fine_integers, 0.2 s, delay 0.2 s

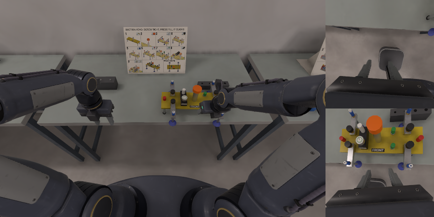R 455 -190 1018, 39 12 -91, 14 -99 -7, 51. L 358 250 1067, 0 0 -100, 0 -100 0, 48. Base. Head 1 54. Camera 45 2 1596, 59 2 -81, 3 -100 0
45461,-18987,101813,-29736,-1886,-6164,5054,35766,25026,106685,31411,-41,31,4834,0,0,0,260,9379

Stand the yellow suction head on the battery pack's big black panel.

50333,-15857,100144,-28022,-2324,-10319,5054,35785,25045,106668,31407,-41,13,4834,-28,-25,2,260,9379
